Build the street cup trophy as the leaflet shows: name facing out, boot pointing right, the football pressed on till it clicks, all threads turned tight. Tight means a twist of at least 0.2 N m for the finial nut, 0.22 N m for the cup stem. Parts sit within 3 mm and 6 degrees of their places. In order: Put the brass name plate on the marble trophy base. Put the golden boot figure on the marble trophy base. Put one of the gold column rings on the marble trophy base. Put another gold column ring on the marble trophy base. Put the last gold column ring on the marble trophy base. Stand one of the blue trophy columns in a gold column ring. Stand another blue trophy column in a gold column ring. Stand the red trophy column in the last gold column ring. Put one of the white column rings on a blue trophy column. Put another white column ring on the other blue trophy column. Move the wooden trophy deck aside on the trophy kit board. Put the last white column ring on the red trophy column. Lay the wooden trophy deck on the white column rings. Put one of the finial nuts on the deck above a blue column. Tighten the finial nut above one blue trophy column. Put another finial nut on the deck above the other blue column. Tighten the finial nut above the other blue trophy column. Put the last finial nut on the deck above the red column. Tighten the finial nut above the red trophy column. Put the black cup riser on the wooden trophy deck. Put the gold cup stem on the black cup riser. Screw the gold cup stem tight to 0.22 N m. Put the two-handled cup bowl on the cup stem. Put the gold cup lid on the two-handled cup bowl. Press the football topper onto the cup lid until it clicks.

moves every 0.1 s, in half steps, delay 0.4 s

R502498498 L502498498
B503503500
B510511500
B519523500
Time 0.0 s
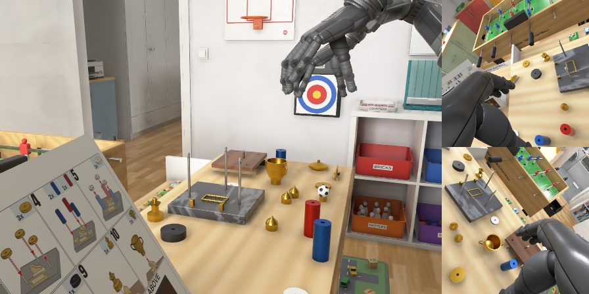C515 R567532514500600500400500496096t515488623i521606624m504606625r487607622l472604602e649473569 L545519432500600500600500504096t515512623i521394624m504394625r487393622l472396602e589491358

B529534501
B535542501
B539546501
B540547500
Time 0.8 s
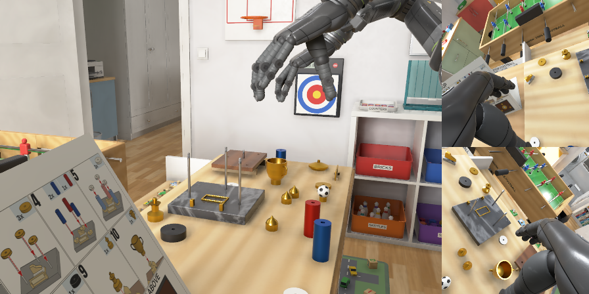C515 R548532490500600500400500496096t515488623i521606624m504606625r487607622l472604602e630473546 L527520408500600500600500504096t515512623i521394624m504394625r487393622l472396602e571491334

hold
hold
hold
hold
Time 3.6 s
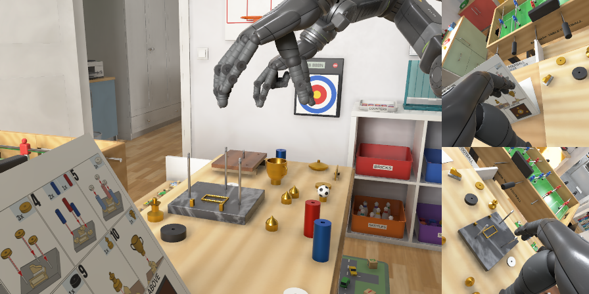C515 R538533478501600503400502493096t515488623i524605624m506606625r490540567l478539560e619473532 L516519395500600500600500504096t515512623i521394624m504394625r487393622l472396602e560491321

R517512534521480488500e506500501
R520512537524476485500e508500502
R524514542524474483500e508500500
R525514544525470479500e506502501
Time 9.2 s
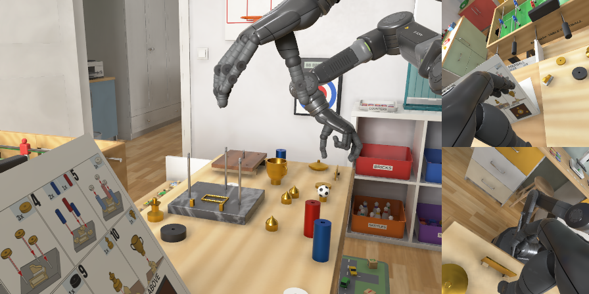C515 R584582527500600500594500465048t515514625i524575626m506578625r490540566l478539560e624496542 L516519395500600500600500504096t515512623i521394624m504394625r487393622l472396602e560491321

Rt500500499m500499500
Rt501510497i499492498m500494498r500500499l501500498
Rt500501500i500499500m500498500r500501500l501500500
R500510498t500503501i500501500m500498500
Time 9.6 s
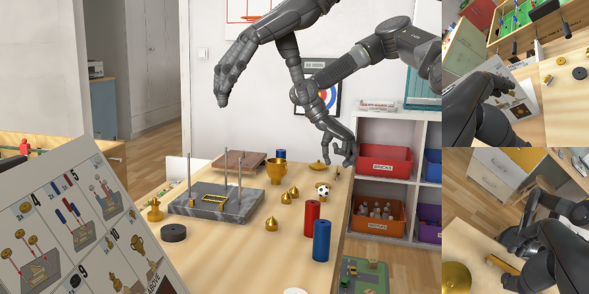C515 R585583527500600500594500465027t515524625i524566626m506566625r490540566l478539560e624497543 L516519394500600500600500504096t515512623i521394624m504394625r487393622l472396602e560491321

R499526496t499498501i500502500
R499534496t501511497i499495498m500494498r500500498l500500499
R500528498t500502500i500501500m500501500r500499500l500499500
R500514498m500501501l500499500
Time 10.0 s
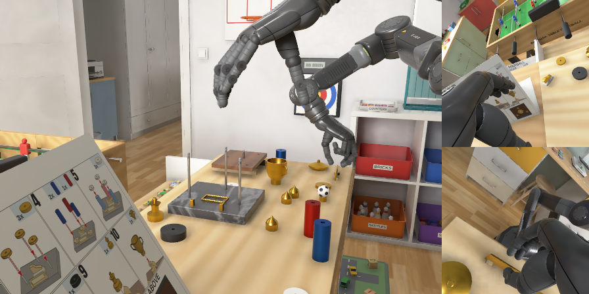C515 R584583527500600500594500465020t515528624i524563625m506564625r490540566l479539560e624497543 L516519395500600500600500504096t515512623i521394624m504394625r487393622l472396602e560491321

R502504498m500503501r500500501
hold
R502498498t500499500l500501500
hold
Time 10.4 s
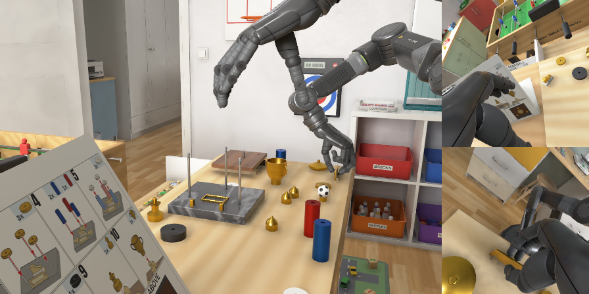C515 R584589526500600500594500465017t515531624i523563625m507563625r490540566l479539560e622502544 L516519395500600500600500504096t515512623i521394624m504394625r487393622l472396602e560491321

Rt500505500i500497500m500496500
Ri500496500m500495500
Ri500495500
Rt500505500i500495500m500495500
Rt500504500i500495500m500495500
Rt500504500i500495500m500495500
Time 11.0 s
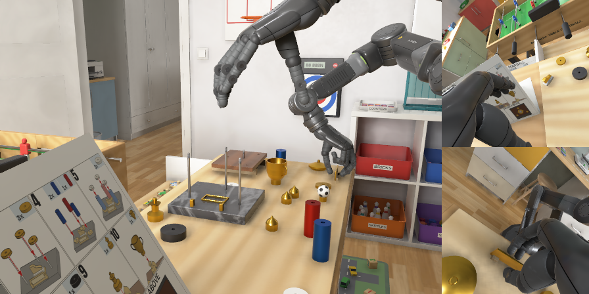C515 R584590526500600500594500465016t515532624i524563625m507562625r490540566l479539560e622502544 L516519395500600500600500504096t515512623i521394624m504394625r487393622l472396602e560491321

Rt500505500i500495500m500495500
Rt500505500i500495500m500495500
Rt500501499i500499499m500499499
Rt500507497i499498499m499497498r500500499l500500499
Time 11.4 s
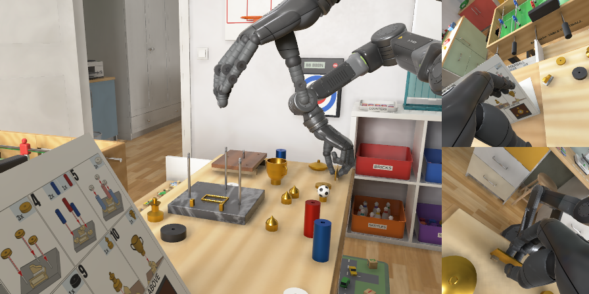C515 R584590526500600500594500465004t515537625i524557625m507556625r490540566l479539560e622502544 L516519395500600500600500504096t515512623i521394624m504394625r487393622l472396602e560491321

Rt501512495i498496498m499495497r500500497l500500497
Rt501515495i498494498m499493497l501500497
R500496498t501513495r500500497
R500490498m500493496r500500497l501501498
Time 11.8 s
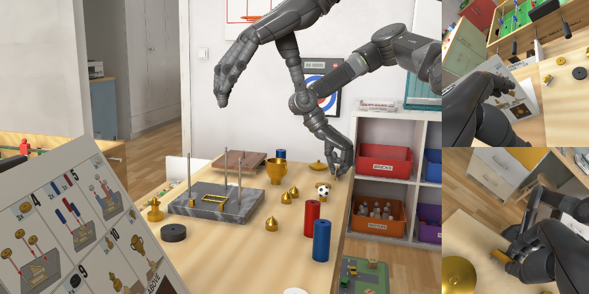C515 R584589526500600500594500465001t515538625i524554625m507554626r490540566l479539560e622502544 L516519395500600500600500504096t515512623i521394624m504394625r487393622l472396602e560491321

R500482498i499493497l500500498
R502464498r500500497l500500498
R495446495498504502500r500500497l500500498
R479432483500512500500
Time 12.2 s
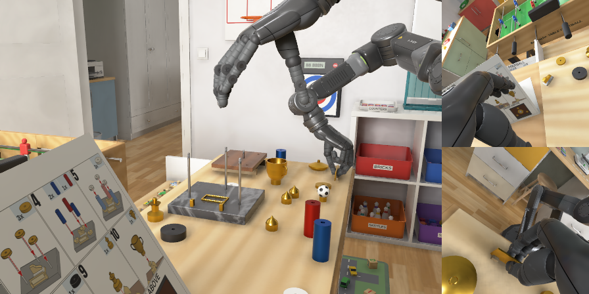C515 R584589526500600500594500465000t515541624i523554625m506554625r491540562l479540556e622502544 L516519395500600500600500504096t515512623i521394624m504394625r487393622l472396602e560491321

R460428467500520500500i499495498r499501497l500501498
R441430452500530500500
R427436443500536500500
R423444440500540500500i499494498r500501499l500501498
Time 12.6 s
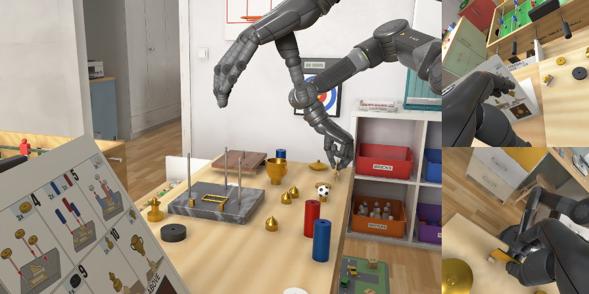C515 R583582526500600499593500464000t515540624i523553625m507553625r491540559l479540554e624497543 L516519395500600500600500504096t515512623i521394624m504394625r487393622l472396602e560491321

R425452442498540500500e449654499
R432458446500536500500e439622487
R435462449500532500500r500501499e432574481
R436464447500532500500e435538480
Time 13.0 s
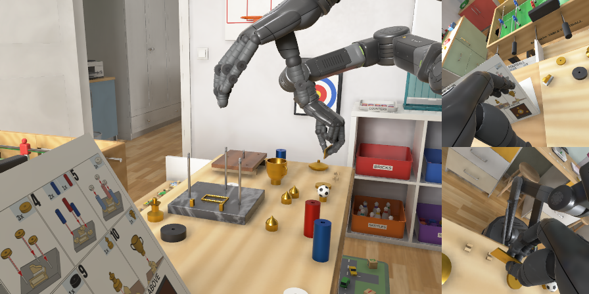C515 R571569517500600500584500446000t515540624i523554625m507553625r490541557l478541552e619512545 L516519394500600500600500504096t515512623i521394624m504394625r487393622l472396602e560491321

R430468444500536500500e435520480
R423466438500538500500e431508477
R422468438500540500500e432506475
R420470437500540502500e433510471
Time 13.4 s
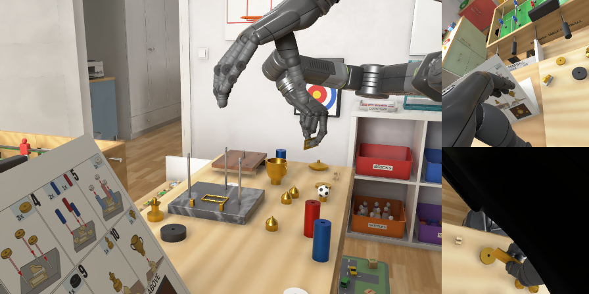C515 R556561506500600499567499426000t515540624i524554625m507553625r490542556l478542551e607530542 L516519395500600500600500504096t515512623i521394624m504394625r487393622l472396602e560491321

R422474438500540502500
R422474438500540502500
R420478437500542502500
R422482438502540502500
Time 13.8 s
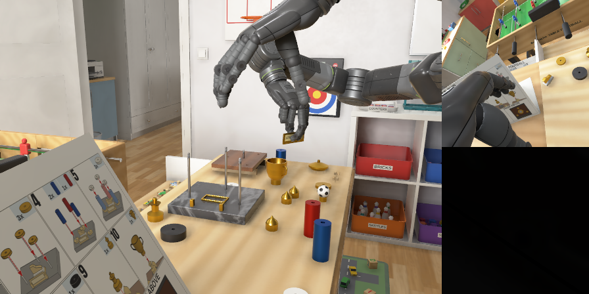C515 R543556495501600499548499412000t515540624i524554625m507553625r490542556l478542551e594532537 L516519394500600500600500504096t515512623i521394624m504394625r487393622l472396602e560491321

R422486438502540502500
R422490438500540500500
R420498437500542500500
R422506438500540502500
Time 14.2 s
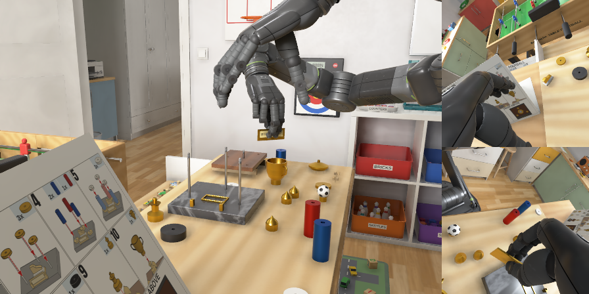C515 R527552484500600499523499403000t515540624i524554625m507553625r490542556l478542551e582534529 L516519395500600500600500504096t515512623i521394624m504394625r487393622l472396602e560491321

R422516438502540502500
R425530441500538502500
R430550446500536502500
R444570457500530502500
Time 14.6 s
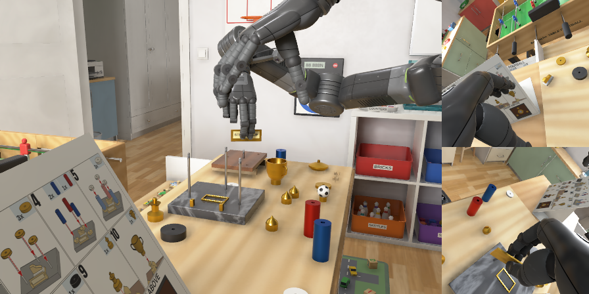C515 R511551472501600499496499400000t515540624i524554625m507553625r490542556l478542551e571535521 L516519395500600500600500504096t515512623i521394624m504394625r487393622l472396602e560491321

R465588472502520502500
R485590486502510502500
R497580495
R500556498
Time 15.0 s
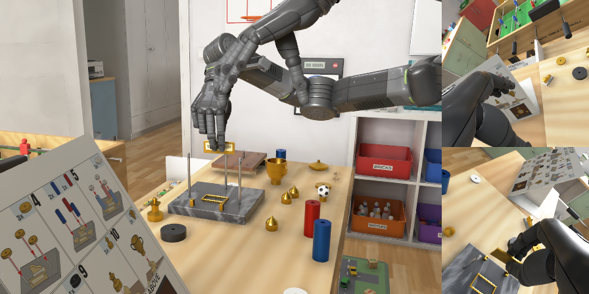C515 R497558461501600499472499404000t515540624i524554625m507553625r490542556l478542551e565538513 L516519394500600500600500504096t515512623i521394624m504394625r487393622l472396602e560491321

R502526498t502513496r500501500
hold
hold
hold
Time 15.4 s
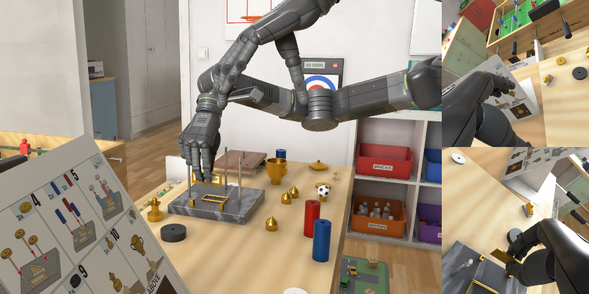C515 R493574458500600500465500406000t515540624i524554625m507553625r490542556l478542551e567545511 L516519395500600500600500504096t515512623i521394624m504394625r487393622l472396602e560490321

R504508501494498509500
R504516501489496514500
R504518501489496512500
R502508498
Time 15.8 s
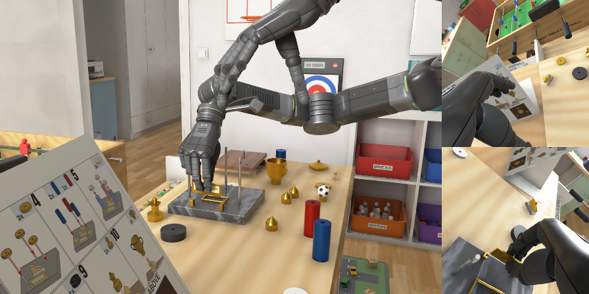C515 R493576458500600500465499406000t516540624i524554625m507553625r490543556l478542551e567546511 L516519395500600500600500504096t515512623i521394624m504394625r487393622l472396602e560490321

R502504498
R503504497
R502502498
R502502498
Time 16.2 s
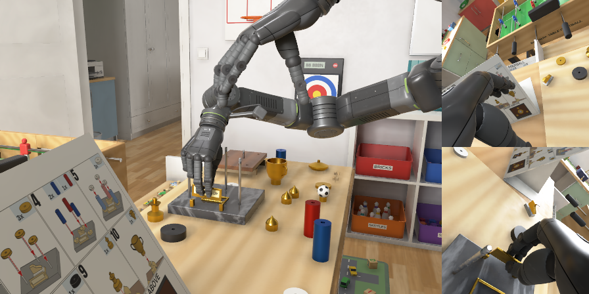C515 R493579458493600494468492406000t516540624i524554625m507553625r490543556l478542551e571549513 L516519395500600500600500504096t515512623i521394624m504394625r487393622l472396602e560491321

hold
hold
hold
R503496497504498499500
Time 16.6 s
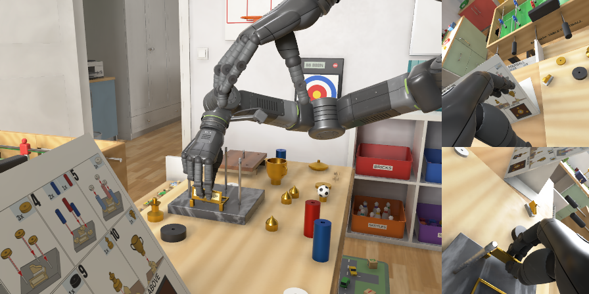C515 R493580458493600494468492406000t516540624i524554625m507553625r490543556l478542551e571549513 L516519394500600500600500504096t515512623i521394624m504394625r487393622l472396602e560491321

R505496497507498497500
R503498497505498495500
R503498497500500492500
R500500498498500491500
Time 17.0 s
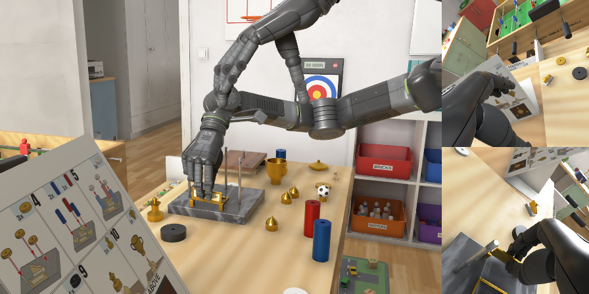C515 R493580458494600495468493405000t516540624i524554625m507553625r490543556l478542551e571549513 L516519395500600500600500504096t515512623i521394624m504394625r487393622l472396602e560491321

R500500498497500493500
R500500498497500493500
R500500500
hold
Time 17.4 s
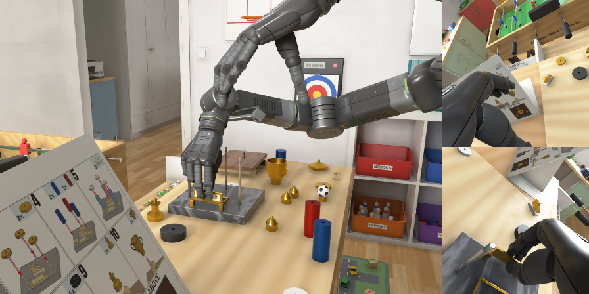C515 R493581458499600495468495405000t516540624i524554625m507553625r490543556l478542551e569548512 L516519395500600500600500504096t515512623i521394624m504394625r487393622l472396602e560491321

hold
hold
R502494498500498498500
R505492497500496498500
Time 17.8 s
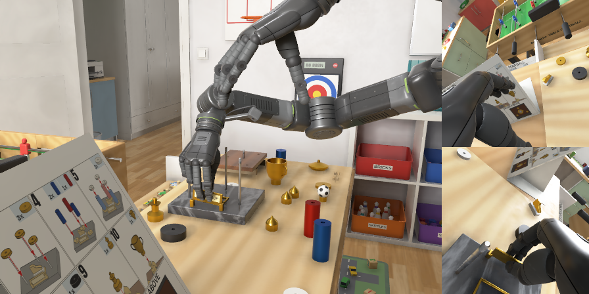C515 R493581458501600494468495405000t516540624i524554625m507553625r490543556l478542551e568548511 L516519395500600500600500504096t515512623i521394624m504394625r487393622l472396602e560491321

R503492497499496496500
R502496498499498496500
R500498498497500493500
R500498498497500493500
R500498498497500493500
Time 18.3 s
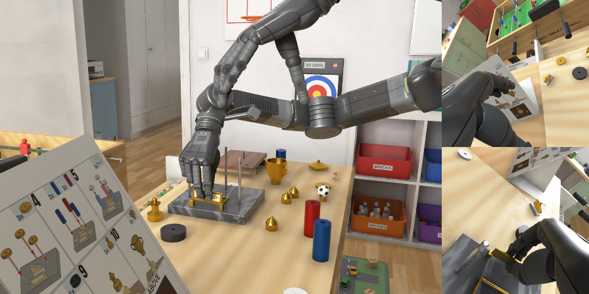C515 R493581458502600494470495405000t516540624i524554625m507553625r490543556l478542551e567548510 L516519395500600500600500504096t515512623i521394624m504394625r487393622l472396602e560491321

R500500500497500493500
R500500500497500493500
R500500500
R500500500500500498500t501513495m499495498
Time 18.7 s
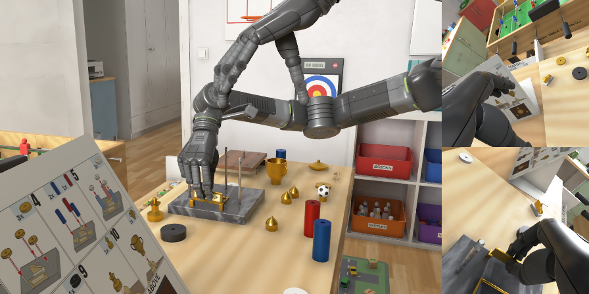C515 R493581458506600493470495405000t516540624i524554625m507553624r490543556l478542551e566548509 L516519395500600500600500504096t515512623i521394624m504394625r487393622l472396602e560490321

R500500498500500498500
hold
hold
hold
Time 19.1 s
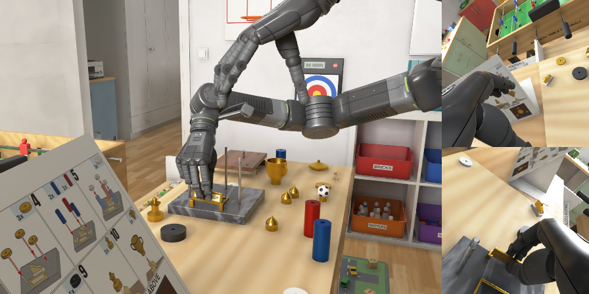C515 R493581458510599491470495405000t516540624i524554625m507553624r490543556l478542551e565547508 L516519394500600500600500504096t515512623i521394624m504394625r487393622l472396602e560490321

R500504500499502496500
R500508502496504491500
R500512502
R500512500
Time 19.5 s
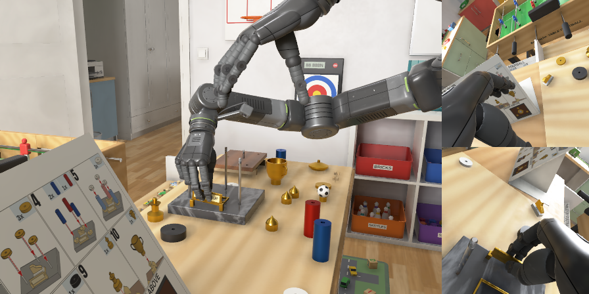C515 R493581458510599491470495405000t516541624i524554625m507553625r490543556l478542551e565547507 L516519394500600500600500504096t515512623i521394624m504394625r487393622l472396602e560491321

R500510498
R502512498
hold
hold
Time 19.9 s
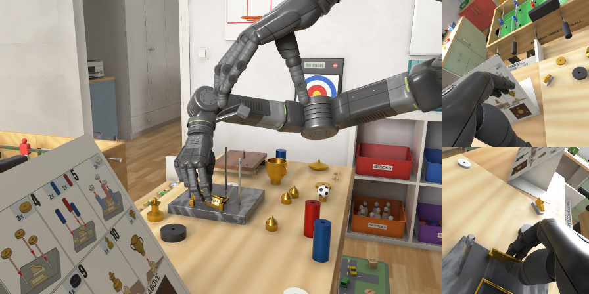C515 R493583458514598489468494405000t517541624i524554625m507553625r490543556l478542551e564548506 L516519394500600500600500504096t515512623i521394624m504394625r487393622l472396602e560490321

hold
Rt499512495i498493497m499495498
hold
R500510500499500496500
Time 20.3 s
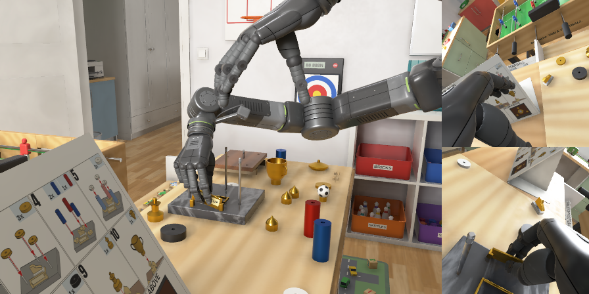C515 R493583458514598489468494406000t517541624i524554625m507553625r490543556l478542551e564548506 L516519394500600500600500504096t515512623i521394624m504394625r487393622l472396602e560491321

R498510500496502489500
R498512502496506483500
R496512501495506478500
R498512502496506483500
R500514500
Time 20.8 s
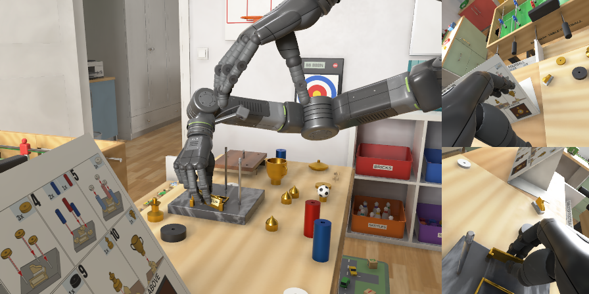C515 R492583458518597487467494406000t517541624i523554625m506553625r490543556l478542551e563547505 L516519394500600500600500504096t515512623i521394624m504394625r487393622l472396602e560491321

R502516500t498512496m500495498
hold
R504516501497500495500
hold
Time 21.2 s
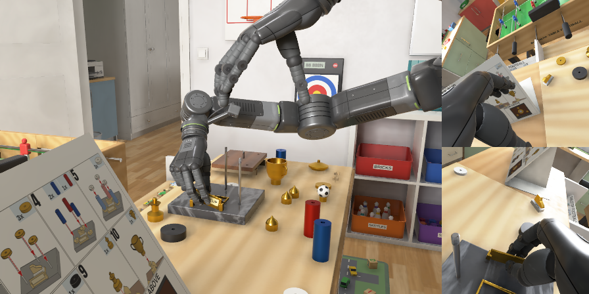C515 R492583458525596485463495407000t516541624i523554625m506554625r490543556l478542551e561546502 L516519394500600500600500504096t515512623i521394624m504394625r487393622l472396602e560491321

Rt500513495m499493497
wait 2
R502512500 L504520511502502500500
R502508498 L507548522504506501500
R504504499500500502500 L513580536506510499500
R504502499503500513500 L513594542510512500500
R506500499507500522500 L516604547510514500500e485558505
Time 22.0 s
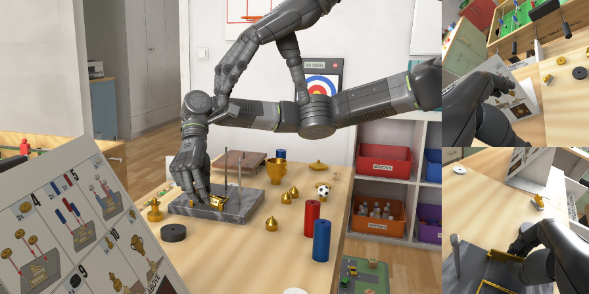C515 R492583458525596485463495407000t516541624i523554625m506554625r490543556l478542551e561546501 L516519394500600500600500504096t515512623i521394624m504394625r487393622l472396602e560491321

R507500497510500529500 L520608547512514501500e486560507
R507500497511500533500 L518608547510512500500
R509500498513500534500 L517604545511512498500
R507500497511502533500e535506538 L515586536508510500500
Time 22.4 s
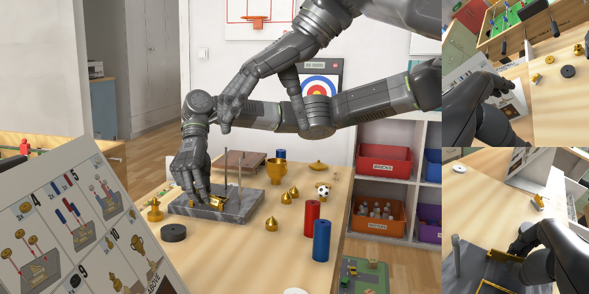C515 R492583458518598488464495407000t517541624i523554625m506554625r490543556l478542551e563547505 L519538403500600506600500497096t515512623i521394624m504394625r487393622l472396602e557501322

R507500497512502531500 L510564527508508500500
R507500497510500527500 L507534514
R507500497509500523500
R505500497
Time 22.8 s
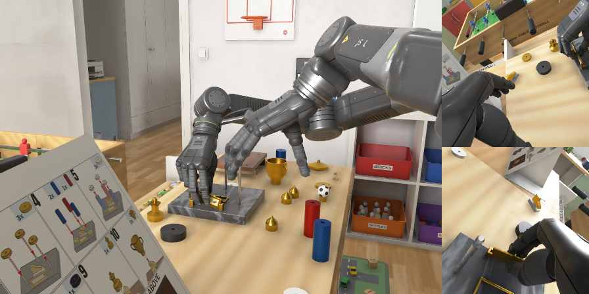C515 R492583458500600495465495406000t516541624i523554625m506554626r490543556l478542551e570550512 L521556411502599511599500489096t515512623i521394624m504394625r487393622l472396602e555513324

R502500498501500506500
hold
hold
hold
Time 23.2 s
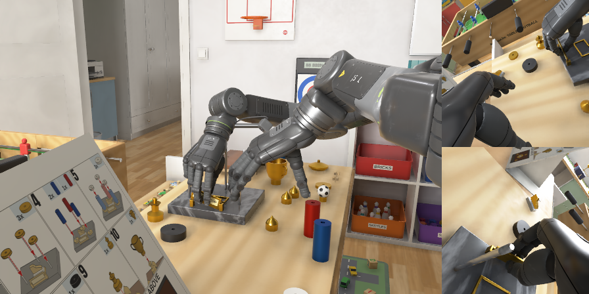C515 R492583458483599501465495406000t516541624i523554625m506554626r490543556l478542551e574550516 L522562414502599514599500487096t515512623i521394624m504394625r487393622l472396602e554517324

hold
hold
L503498497
Rt500512496m500492496
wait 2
R502492498
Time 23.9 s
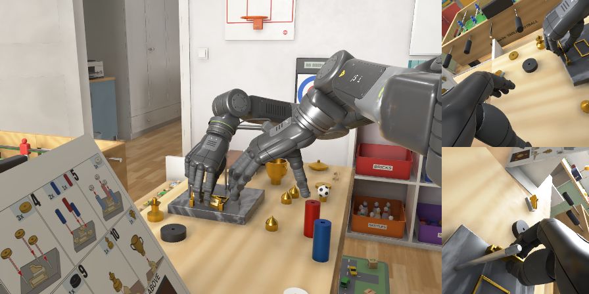C515 R492583458482598501465495406000t516541624i523554625m506554626r490543556l478542551e574550516 L522562414502599514599500487096t515512623i521394624m504394625r487393622l472396602e554517324

R502486498
R502478498
R500478498
R502480498495498497500
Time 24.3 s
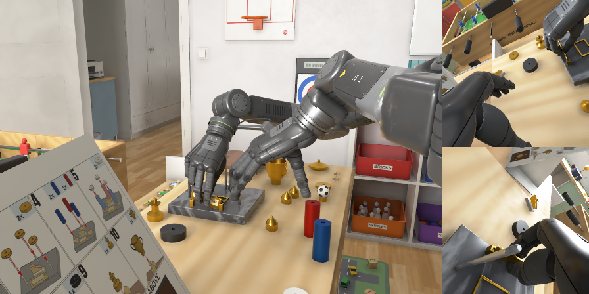C515 R493583458482598501465495406000t516541624i523554625m506554626r490543556l478542551e574550516 L522562414502599514599500487096t515512623i521394624m504394625r487393622l472396602e554517324

R502486500490496492500
R502492502484494488500
R500492500484496488500 L500498498
R502498500487498485500
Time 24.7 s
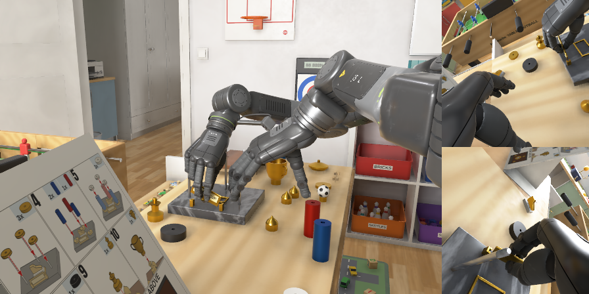C515 R493580458483599499466493406000t516541624i523554625m506554626r490543556l478542551e573549516 L522562414502599514599500487096t515512623i521394624m504394625r487393622l472396602e554517324

R502502498490500481500
hold
R501498496497500493500
R502496498
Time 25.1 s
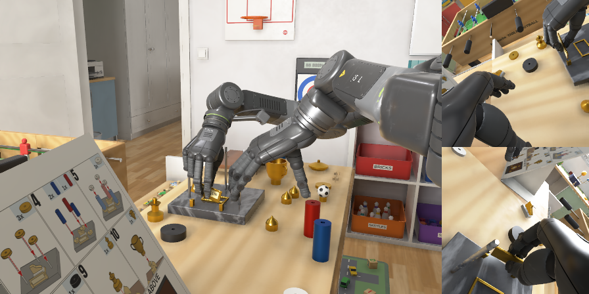C515 R493579458491599490467487406000t516541624i523554625m506554626r490543556l478542551e572549515 L522562414502599514599500487096t515512623i521394624m504394625r487393622l472396602e554517324

hold
hold
hold
R500500498503498497500
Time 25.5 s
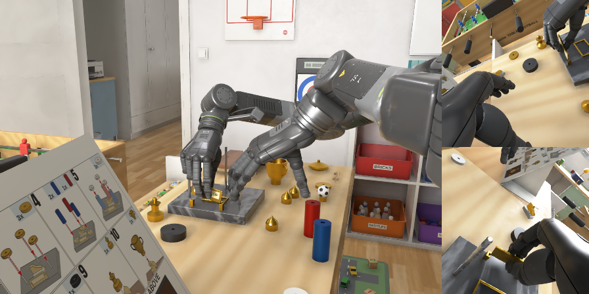C515 R493580458497599487467487407000t516541624i523554625m506554626r490543556l478542551e571549513 L522562414502599514599500487096t515512623i521394624m504394625r487393622l472396602e554516324

R498502498506496493500
R497504497504496493500
R498506498501498494500
R500506498499500496500
R502504498i499494498m499492495
R504502499498500498500
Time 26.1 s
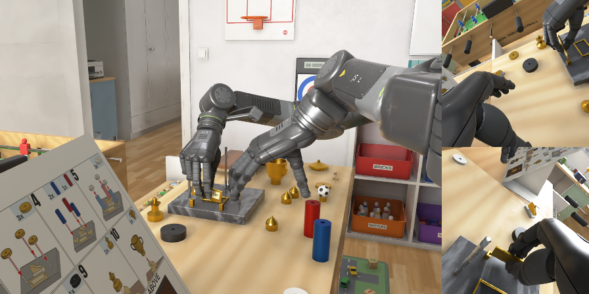C515 R493580458500599489468490406000t516541624i523554625m506554626r490543556l478542551e569548511 L522562414502599514599500487096t515512623i521394624m504394625r487393622l472396602e555516324

R505500497498500498500
hold
R503498497500500498500
hold
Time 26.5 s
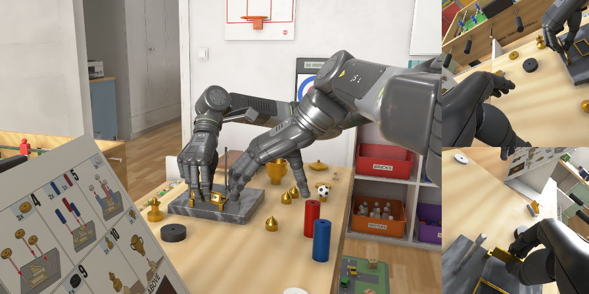C515 R493582458503599489468490406000t516541624i523554625m506553625r490543556l478542551e568549510 L522562414502599514599500487096t515512623i521394624m504394625r487393622l472396602e554517324

hold
R500498498498498498500
R498498498497496495500
R498498500497496495500
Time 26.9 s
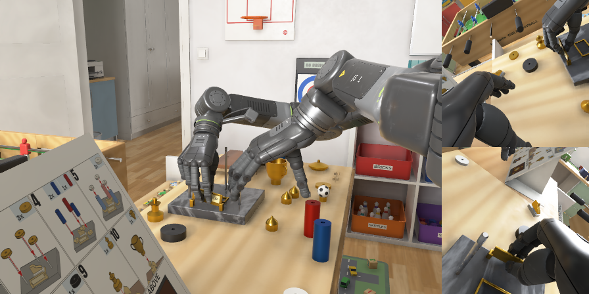C515 R493582458505599488468490406000t516541624i523554625m505553625r490543556l478542551e568549510 L522562414502599514599500487096t515512623i521394624m504394625r487393622l472396602e554517324

R500500500
R502500500498500498500
R502502498
hold
